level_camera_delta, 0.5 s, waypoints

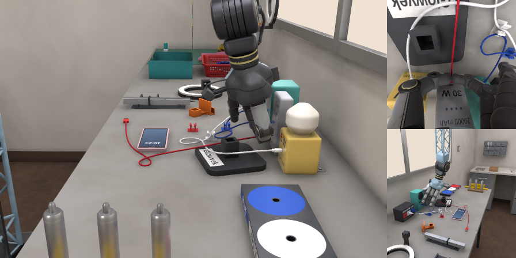R 152 310 808, 26 95 17, -16 -13 98, 0, tips 0 -12 158, 30 110 168, 0 10 160, -30 110 168. Camera 351, 0 34 94, 100 -1 0

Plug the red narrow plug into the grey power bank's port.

R503500501t500502499i500500500m500497498r500500500
